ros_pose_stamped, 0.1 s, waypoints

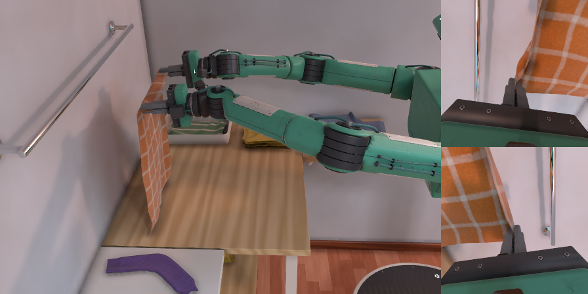R 945 -108 1235, 100 1 -9, 9 -1 100, 2. L 938 155 1235, 100 1 -8, -8 -1 -100, 2. Base. Camera 571 1303 1807, 12 -85 -51, -99 -11 -6
right_pose: {position: {x: 0.9451, y: -0.1081, z: 1.2353}, orientation: {x: 0.522, y: 0.520, z: 0.481, w: 0.474}}
right_gripper: {position: 0.0019}
left_pose: {position: {x: 0.9379, y: 0.1545, z: 1.2354}, orientation: {x: -0.523, y: 0.516, z: -0.479, w: 0.481}}
left_gripper: {position: 0.0020}
base: {forward: 0.0000, left: 0.0000, turn_left: 0.000}

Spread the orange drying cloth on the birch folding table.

right_pose: {position: {x: 0.9330, y: -0.1085, z: 1.2285}, orientation: {x: 0.519, y: 0.517, z: 0.481, w: 0.481}}
right_gripper: {position: 0.0000}
left_pose: {position: {x: 0.9249, y: 0.1539, z: 1.2285}, orientation: {x: -0.514, y: 0.517, z: -0.485, w: 0.483}}
left_gripper: {position: 0.0012}
base: {forward: -0.0001, left: -0.0009, turn_left: 0.000}
